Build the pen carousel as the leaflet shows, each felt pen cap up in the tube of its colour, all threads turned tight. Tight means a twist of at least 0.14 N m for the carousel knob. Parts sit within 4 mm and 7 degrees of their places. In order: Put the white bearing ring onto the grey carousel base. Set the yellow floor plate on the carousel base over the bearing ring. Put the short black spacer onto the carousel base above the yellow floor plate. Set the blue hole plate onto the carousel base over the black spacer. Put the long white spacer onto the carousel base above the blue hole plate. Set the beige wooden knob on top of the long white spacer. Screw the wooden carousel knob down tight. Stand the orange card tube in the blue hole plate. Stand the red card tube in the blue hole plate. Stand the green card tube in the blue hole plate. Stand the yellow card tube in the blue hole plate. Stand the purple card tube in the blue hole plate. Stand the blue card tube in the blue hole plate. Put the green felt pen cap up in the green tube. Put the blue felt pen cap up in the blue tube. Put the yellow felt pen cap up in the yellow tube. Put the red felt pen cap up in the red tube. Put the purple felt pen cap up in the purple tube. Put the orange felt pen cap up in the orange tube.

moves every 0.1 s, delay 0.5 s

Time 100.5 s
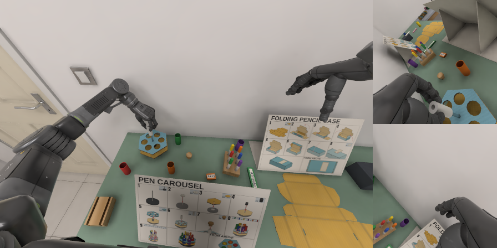C547 R585562327500600500481500598096t515488623i521606624m504606625r487607622l472604602e636555256 L453629364503600502405502532014t516468624i523440625m507439625r490457556l478458551e403583303 E505546

hold
L500499499
hold
hold
L500509499
L499520499
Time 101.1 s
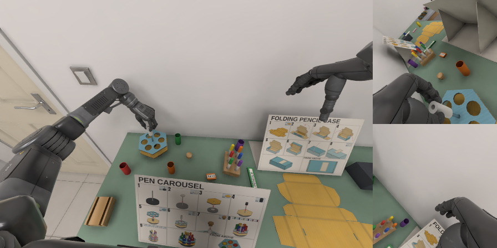C547 R585562327500600500481500598096t515488623i521606624m504606625r487607622l472604602e636555256 L453629363503600502405502532014t516468624i523440625m507439625r490457556l478458551e403583303 E505546

L499529498
L499529499
L500525499
L499518499
L499508499
hold
Lt500487496
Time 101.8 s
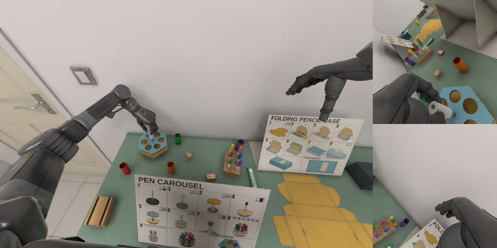C547 R585562327500600500481500598096t515488623i521606624m504606625r487607622l472604602e636555256 L453639363503600501405502532014t516468624i523440625m507438625r490457556l478458551e405587302 E505546

hold
hold
Lt500493498i500503499m500504498
Lt501500500i500501500m500501500
Lt500501500i500499500m500499500
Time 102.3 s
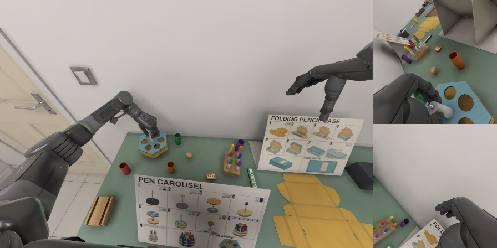C547 R585562327500600500481500598096t515488623i521606624m504606625r487607622l472604602e636555256 L453644363503600502405502532014t515468624i523440625m507438625r490457556l478458551e406589302 E505546

Lt500501500i500498500m500498500
Lt500502500i500497500m500498500
Lt500502500i500497500m500497500
Lt500506500i500493500m500494500r500500503l500501501
Lr500501504l501502505
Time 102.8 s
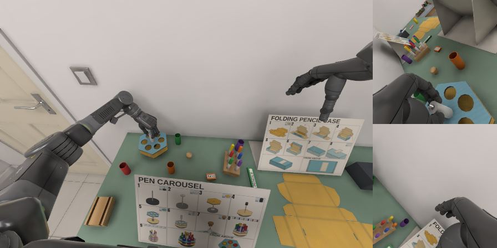C547 R585562327500600500481500598096t515488623i521606624m504606625r487607622l472604602e636555256 L453644363503600502405502532016t515469625i524439625m507437625r490457556l478458551e406589302 E505546

Lr500503504l500501504
Lr500501505l500501503
Lt500501500r500501505l500500502
Lr500500504
L500493499l501500502
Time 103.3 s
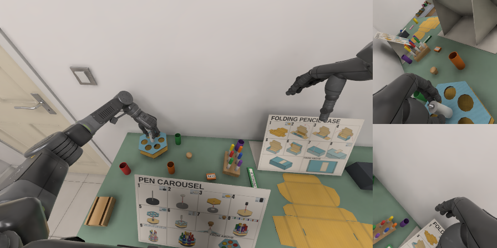C547 R585562327500600500481500598096t515488623i521606624m504606625r487607622l472604602e636555256 L453644363503600502405502532029t515475625i524432625m507431625r490458559l478460553e406589302 E505546

L499482498r500500502
L505472497500497500500r500500501l500500502
L516468493500492500500e489490498
L533473489500485500500l500500501
L549484485499479500500
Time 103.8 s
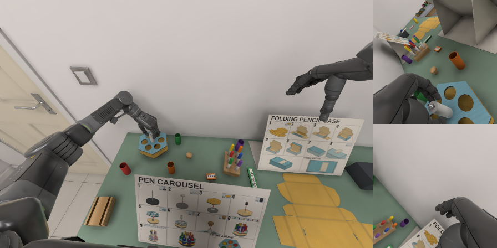C547 R585562327500600500481500598096t515488623i521606624m504606625r487607622l472604602e636555256 L453643363503600501405502532031t515476625i524431625m507430625r490460565l478460557e406589302 E505546

L559496482499475500500
L563501481499473500500
L562507482499472500500
L561514482499473500500
L554524484499476500500
